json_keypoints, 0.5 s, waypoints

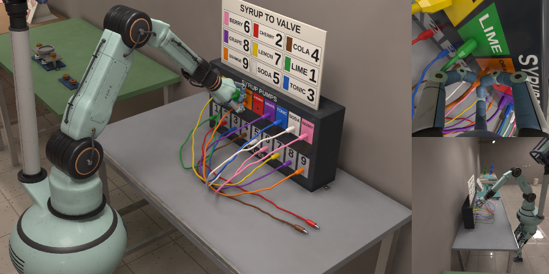R 645 60 205, 70 -10 -70, 31 -85 43, 10, tips 0 -15 133, 7 4 128, -12 9 133. Base. Camera -477 -1204 1101, 52 68 -52, 79 -61 0
{"arm": {"points": [560.0, 71.6, 289.1, 639.9, 72.2, 198.3, 649.2, 46.9, 211.3], "thumb": [0.0, -15.4, 132.9], "index": [7.1, 4.2, 127.7], "middle": [-12.4, 8.7, 133.5]}, "base": [0.0, 0.0, 0.000]}

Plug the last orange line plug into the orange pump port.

{"arm": {"points": [560.8, 72.1, 289.0, 642.1, 68.9, 200.1, 648.7, 50.9, 209.3], "thumb": [0.0, -4.9, 126.0], "index": [0.5, 0.0, 124.6], "middle": [1.6, -0.9, 122.6]}, "base": [0.3, -0.3, 0.000]}
